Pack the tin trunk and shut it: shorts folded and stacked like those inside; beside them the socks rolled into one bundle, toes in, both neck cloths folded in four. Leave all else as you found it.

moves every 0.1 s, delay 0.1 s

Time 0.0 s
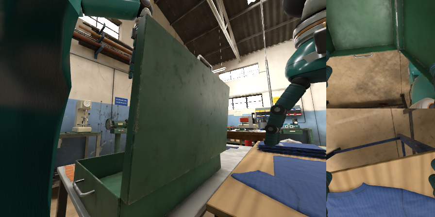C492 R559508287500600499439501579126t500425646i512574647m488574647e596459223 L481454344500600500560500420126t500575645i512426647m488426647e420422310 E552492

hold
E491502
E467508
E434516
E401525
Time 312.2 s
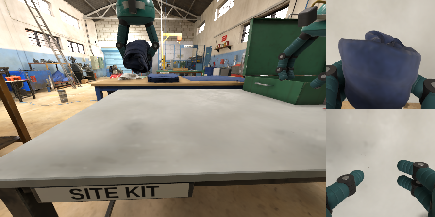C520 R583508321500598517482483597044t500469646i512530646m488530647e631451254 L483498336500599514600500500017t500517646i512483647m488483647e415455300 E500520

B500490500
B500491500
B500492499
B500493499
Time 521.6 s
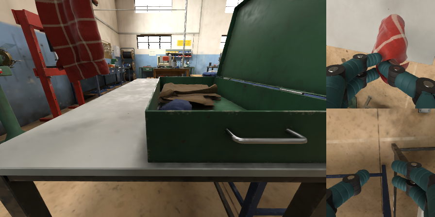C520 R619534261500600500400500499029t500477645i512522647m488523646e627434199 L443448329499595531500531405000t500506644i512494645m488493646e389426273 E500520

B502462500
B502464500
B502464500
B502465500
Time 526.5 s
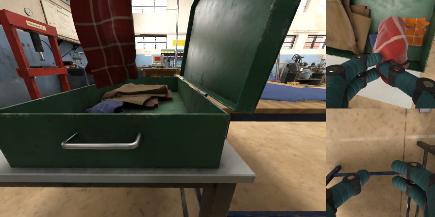C520 R619534261500600500400500499029t500477645i512522647m488523646e627434199 L471450318499597526499526403000t500506644i512494645m488493646e405421282 E500520

L528507489498500500500
L527509489497500500500
L527511489
L527513489498500499500e519498506
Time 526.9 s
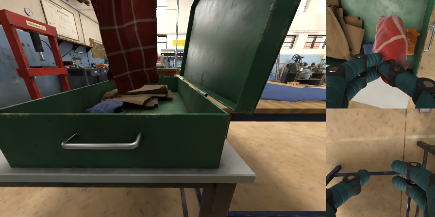C520 R619534261500600500400500499029t500477645i512522647m488523646e627434199 L483453313499597523499523403000t500506644i512494645m488493646e414419285 E500520

L526514489497500499500e519498505
L524515490497500500500
L521517491498500500500
L517520493498500500500
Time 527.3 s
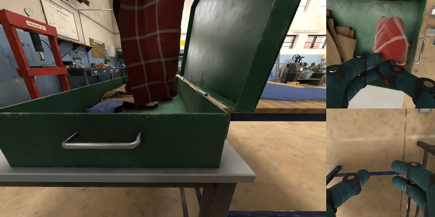C520 R619534261500600500400500499029t500477645i512522647m488523646e627434199 L494459308500598519499519402000t500506644i512494645m488493646e422419288 E500520

L513524495
L509525497
L505522498
L501517499
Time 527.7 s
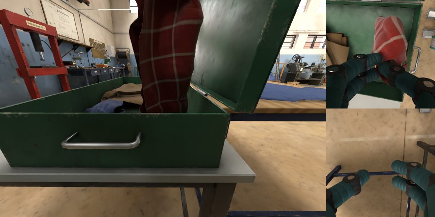C520 R619534261500600500400500499029t500477645i512522647m488523646e627434199 L500469305500598517499517402000t500506644i512494645m488493646e426422291 E500520

L500509500
hold
hold
L500500500
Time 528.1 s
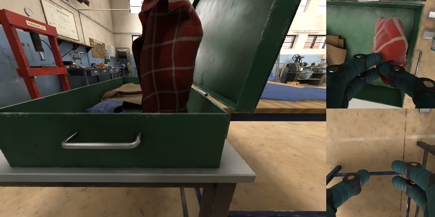C520 R619534261500600500400500499029t500477645i512522647m488523646e627434199 L501474305500598517499517402000t500506644i512494645m488493646e426424293 E500520

hold
hold
hold
L500501500
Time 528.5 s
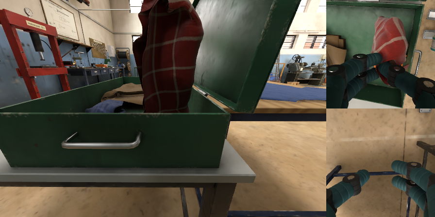C520 R619534261500600500400500499029t500477645i512522647m488523646e627434199 L501474305500598517499517402000t500506644i512494645m488493646e426424293 E500520

L500504501
L500507501
L500512503
L501515505
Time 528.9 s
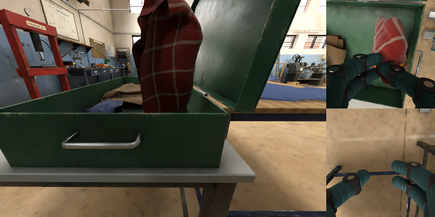C520 R619534261500600500400500499029t500477645i512522647m488523646e627434199 L501475305500598517499517402000t500506644i512494645m488493646e426425293 E500520

L501515507e501505503
L500514509e500504502
L500514511
L500513512
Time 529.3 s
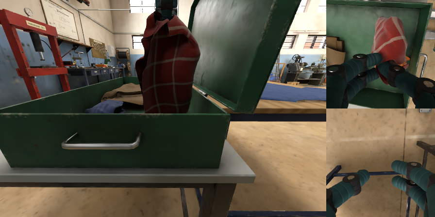C520 R619534261500600500400500499029t500477645i512522647m488523646e627434199 L501482308500598517499517402000t500506644i512494645m488493646e426428294 E500520

L500512512
L499513512
L500513512
L500512513
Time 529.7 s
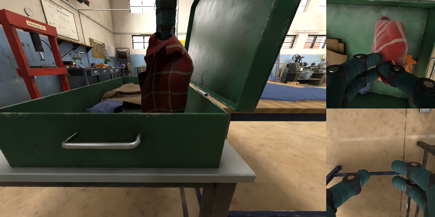C520 R619534261500600500400500499029t500477645i512522647m488523646e627434199 L501487313500599517499517401000t500506644i512494645m488493646e426431296 E500520

L500513513
L500513512
L500512512
L500512512
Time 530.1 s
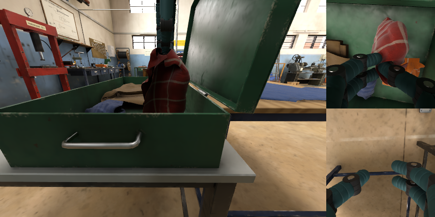C520 R619534261500600500400500499029t500477645i512522647m488523646e627434199 L501493319500599517499517401000t500506644i512494645m488493646e427435298 E500520

L500513513
L500513513
L500512512
L500512512
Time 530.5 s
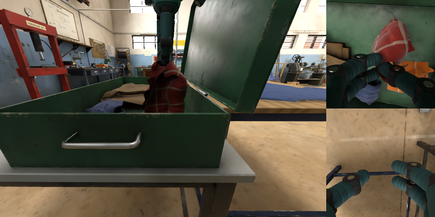C520 R619534261500600500400500499029t500477645i512522647m488523646e627434199 L501498324500599517499517401000t500506644i512494645m488493646e428439299 E500520

L500513512
L500513512
L499512513
L499513513
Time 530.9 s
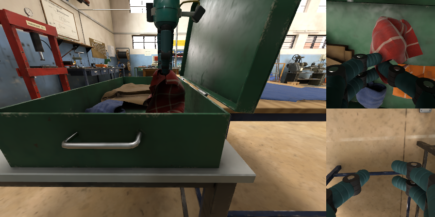C520 R619534261500600500400500499029t500477645i512522647m488523646e627434199 L501504329500599517499517401000t500506644i512494645m488493646e429442301 E500520

L500513512
L500512512
L500512512
L500512512
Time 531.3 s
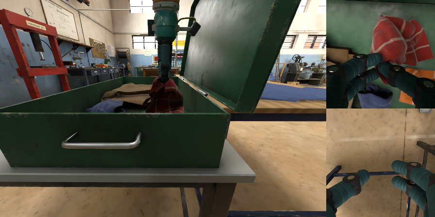C520 R619534261500600500400500499029t500477645i512522647m488523646e627434199 L501509335500599517499517401000t500506644i512494645m488493646e430446302 E500520

L500510510
L500507507
L500504503
L500501501
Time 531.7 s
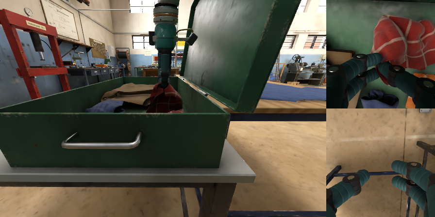C520 R619534261500600500400500499029t500477645i512522647m488523646e627434199 L501513339500599517499517402000t500506644i512494645m488493646e431449302 E500520

hold
hold
L500499503
L501499506501500501500
L501499509e506497500
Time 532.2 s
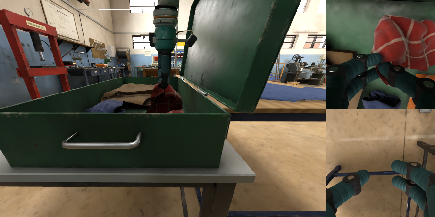C520 R619534261500600500400500499029t500477645i512522647m488523646e627434199 L501513340500598518499518402000t500506644i512494645m488493646e431449303 E500520

L501499512501500500500e505498500
L501498513e504499500
L501499513501500500500
L502498514502500500500
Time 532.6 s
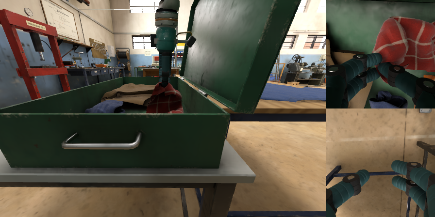C520 R619534261500600500400500499029t500477645i512522647m488523646e628434199 L502513345500598519499519402000t500506644i512494645m488493646e434449303 E500520

L502498513
L501499510501500500500
L501499507
L500500504
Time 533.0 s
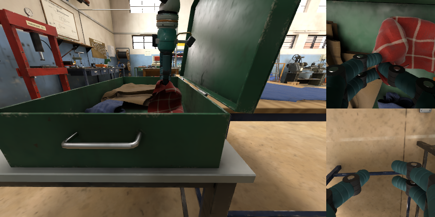C520 R619534261500600500400500499029t500477645i512522647m488523646e627434199 L502512350500598521499521402000t500506644i512494645m488493646e436449303 E500520

hold
hold
L500500500
hold
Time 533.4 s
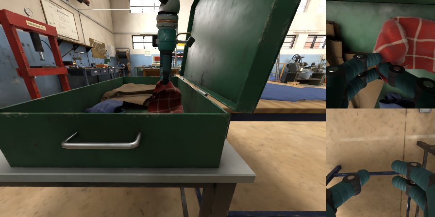C520 R619534261500600500400500499029t500477645i512522647m488523646e627434199 L502512351500598521499521402000t500506644i512494645m488493646e437449303 E500520

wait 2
L500500497
L500501494499500499500
L500502490499500498500
L500503487498500498500
L501503486498500498500
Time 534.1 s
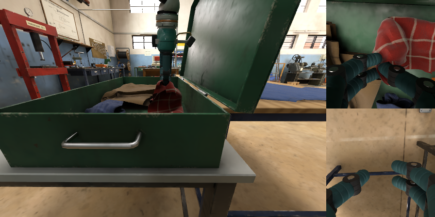C520 R619534261500600500400500499029t500477645i512522647m488523646e627434199 L502513348501598520499520402000t500506644i512494645m488493646e435449303 E500520

L501504487498500498500
L500505487498500498500
L500506488497500498500
L500507488497500498500
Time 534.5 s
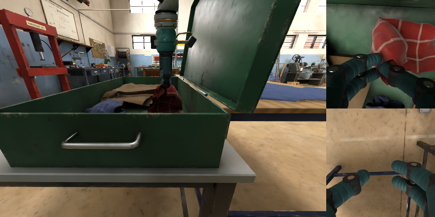C520 R619534261500600500400500499029t500477645i512522647m488523646e627434199 L503515342504598517500517401000t500506644i512494645m488493646e432450303 E500520

L500507488497500498500
L500508488496500498500
L501508488496501498500
L500508489497501498500
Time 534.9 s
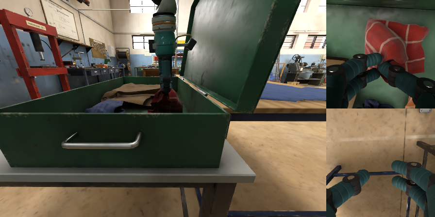C520 R619534261500600500400500499029t500477645i512522647m488523646e627434199 L503518337507599512500512401000t500506644i512494645m488493646e429452303 E500520

L500509490497500498500
L500510490496500498500
L500510490496500498500
L500511491497500498500
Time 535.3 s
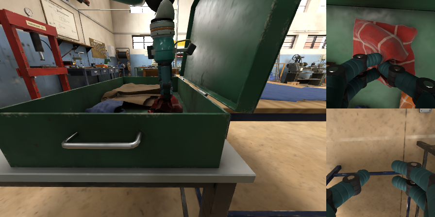C520 R619534261500600500400500499029t500477645i512522647m488523646e627434199 L503521332510599507500507400000t500506644i512494645m488493646e427455303 E500520

L500511491497501498500
L500512492497501498500
L500512493497500499500
L499510494498500499500
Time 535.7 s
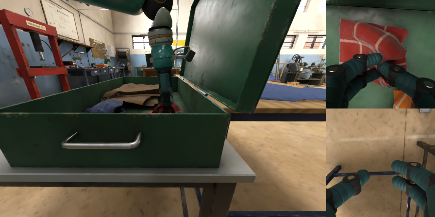C520 R619534261500600500400500499029t500477645i512522647m488523646e627434199 L503526328513599502499503400000t500506644i512494645m488493646e425458303 E500520

L500507496
L500504498
hold
hold
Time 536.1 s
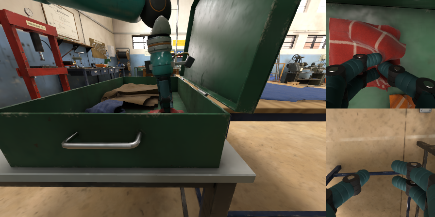C520 R619534261500600500400500499029t500477645i512522647m488523646e627434199 L503529326514599501499501400000t500506644i512494645m488493646e424460303 E500520

hold
L500503500
L500506499
L500507498t500495498i500504498m500506498
L500505497t500503500i500498500m500499499
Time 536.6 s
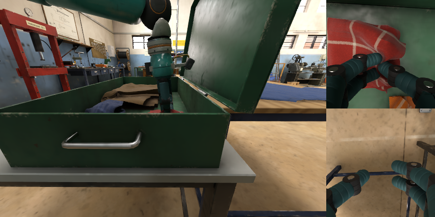C520 R619534261500600500400500499029t500477645i512522647m488523646e627434199 L503531326514599501499501400000t500506644i512494645m488493646e424461303 E500520

L500503497t500508502i500494501m500495501
L500501497t500508502i500493501m500494501
Lt500509502i500492501m500492501
L500501498t500505500i500495500m500495500
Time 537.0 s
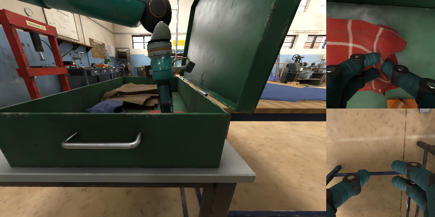C520 R619534261500600500400500499029t500477645i512522647m488523646e627434199 L503532325514599501499501400005t500512645i512489646m488489646e424462303 E500520

L500501497t500506500i500495500m500494500
L500501497t500503500
L500500497t500505500i500495500m500495500
L499500497t500504500i500496500m500496500
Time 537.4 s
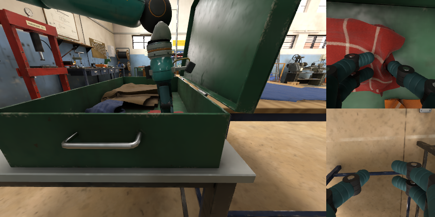C520 R619534261500600500400500499029t500477645i512522647m488523646e627434199 L503532324514599501499501400019t500519645i512483646m488483647e424462303 E500520

L500500498t500505500i500494500m500495500
L500500498
L500499498t500505500i500495500m500495500
L500498498
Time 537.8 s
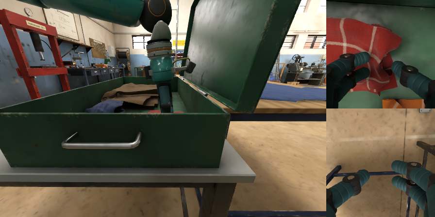C520 R619534261500600500400500499029t500477645i512522647m488523646e627434199 L503532323514599501499501400029t500524645i512477646m488478647e423462303 E500520

L500497498t500505500i500495500m500494500
L500495498m500496500
L499490499t500505500i500495500m500495500
L499485501e499489499
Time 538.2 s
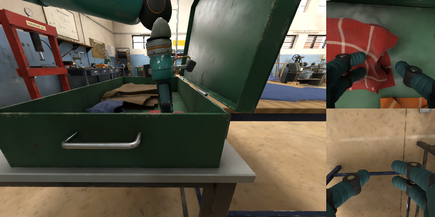C520 R619534261500600500400500499029t500477645i512522647m488523646e627434199 L503531322514599501499501400039t500529646i512472646m488472647e423461303 E500520

L499482501t500505500i500495500m500495500e500488499
L499481501e498488498
L499480502t500505500i500495500m500495500
L498481503
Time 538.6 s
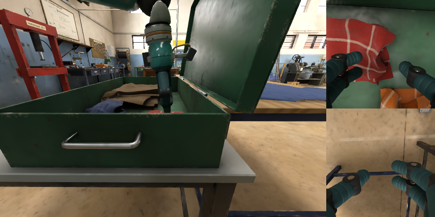C520 R619534261500600500400500499029t500477645i512522647m488523646e628434199 L502524322514599501499501400049t500534646i512468646m488467647e422456302 E500520

L498483502500500502500t500505500i500495500m500495500
L500482503501500502500
L500483503502500502500t500505500i500494500m500495500
L499483503502500503500i500496500
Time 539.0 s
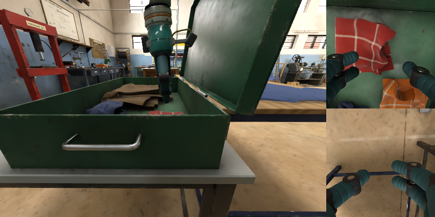C520 R619534261500600500400500499029t500477645i512522647m488523646e628434200 L502517323512599501499502400059t500539646i512463646m488463647e423452301 E500520

L499483503502499503500t500505500i500494500m500494500
L500483503502499502500i500496500m500496500
L500486503501500502500t500504500i500496500m500496500
L500491502501500502500
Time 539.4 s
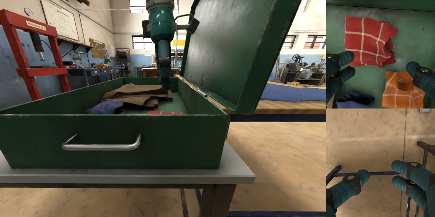C520 R619534261500600500400500499029t500477645i512522647m488523646e628434199 L501509325509600505500505400069t500544646i512457647m488457647e424448301 E500520

L500495501m500498500
hold
hold
hold
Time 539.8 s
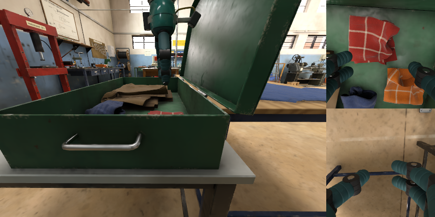C520 R619534261500600500400500499029t500477645i512522647m488523646e628434199 L501507325507600506500506400074t500546646i512455646m488455647e425446301 E500520

L495502495499500500500m500501500
L490504488498500501500i500501500m500500499
L483506480498500502500t500496500i500503500m500503500
L479508474497501502500t500497500m500503500
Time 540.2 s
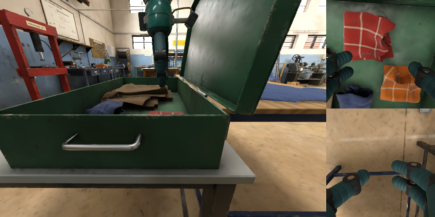C520 R619534261500600500400500499029t500477645i512522647m488523646e628434199 L498508322506600504500504400073t500546646i512455646m488455646e423447300 E500520

L477511474497501502500t500496500i500503500m500503500
L477514476497500502500t500497500i500503500m500503500e481502494
L478519480498500503500t500496500i500503500m500503500e481502494
L479522483t500498500
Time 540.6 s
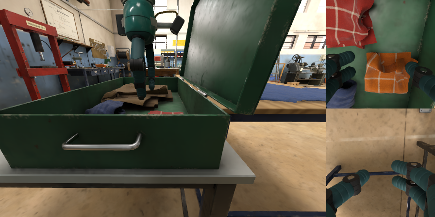C520 R619534261500600500400500499029t500477645i512522647m488523646e628434199 L488513311503600500499500400066t500542646i512459646m488459646e414447298 E500520

L482519487500500502500t500496500i500503500m500503500
L487514492500500502500t500500499i500501500m500501500
L493508496t500501500
hold
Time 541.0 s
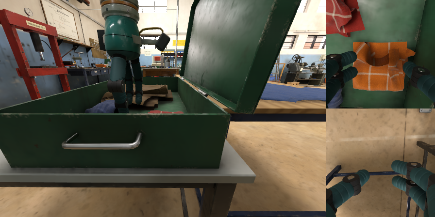C520 R619534261500600500400500499029t500477645i512522647m488523646e628434199 L481520306500600500499500400061t500539645i512461647m488461646e408449296 E500520

hold
hold
L500500500500496500500t500499500
L499500500500492500500i500501500
L497501501500488500500t500496500i500503500m500503500
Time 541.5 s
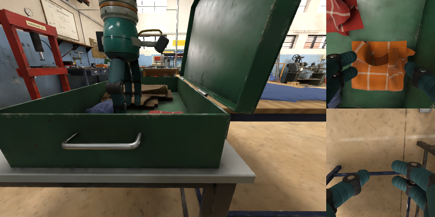C520 R619534261500600500400500499029t500477645i512522647m488523646e628434199 L481520306500600500501500400062t500540646i512461647m488461646e408450296 E500520

L496501501500484500500t500498500i500502500m500502500
L496501501501482500500t500496500i500503500m500504500
L496501501501483500500t500499500m500502500
L496502501500483500500t500496500i500503500m500502500
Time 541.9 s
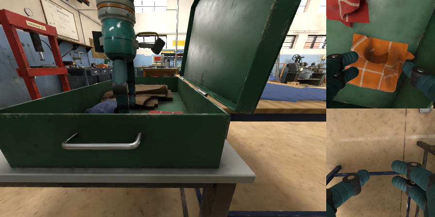C520 R619534261500600500400500499029t500477645i512522647m488523646e628434199 L480520306500600500523500403057t500538646i512463647m488463647e407450295 E500520

L496502500500483500500t500499500i500501500
L496501500500483500500e497497499
L496501501500483500500t500499500i500501500e497495497
L496501501500482500500t500499500m500501500
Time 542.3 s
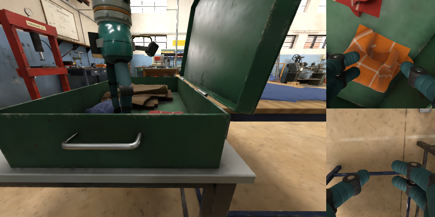C520 R619534261500600500400500499029t500477645i512522647m488523646e628434199 L478521307500600500547500412054t500535646i512465647m488465647e405450295 E500520

L496502501500482500500
L496501501501483500500t500496500i500503500m500503500
L496501501501483500500t500499500i500502500
L496501501500483500500t500496499i500503499m500503499
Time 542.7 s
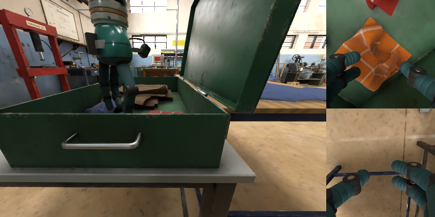C520 R619534261500600500400500499029t500477645i512522647m488523646e627434199 L476522307500600500569500427051t500534646i512466647m488466647e404449294 E500520

L496501500500483500500t500499500i500501500m500501500
L496502500500483500500i500501500m500501500
L496503500500483500500i500500501m500500501
L496505501500483500500t500496500i500503500m500503500
